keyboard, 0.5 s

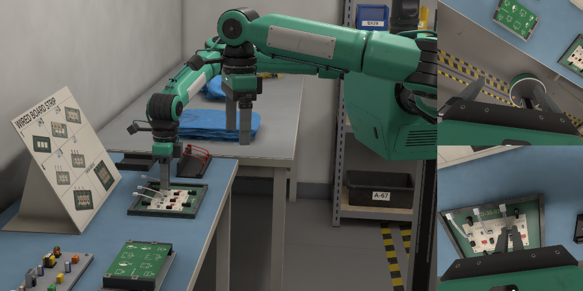R -133 619 1836, 0 100 -1, 12 1 99, 10. L 43 363 1413, 0 100 0, -20 0 98, 110. Base. Camera 653, 0 27 96, 100 -1 0

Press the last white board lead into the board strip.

R> d1 f8 x10
